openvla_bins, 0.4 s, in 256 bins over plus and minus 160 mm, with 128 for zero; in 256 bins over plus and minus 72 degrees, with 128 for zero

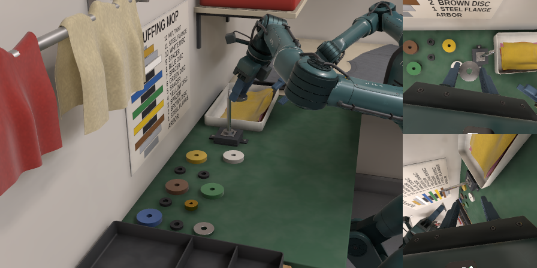R 237 -122 1560, -76 62 -19, 41 68 60, 50. L 101 -110 1387, -35 71 61, 54 -38 75, 45. Base. Camera 700, -1 -90 -44

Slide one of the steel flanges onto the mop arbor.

128 128 128 128 128 128 117 132 106 153 128 135 132 93 128 128 128
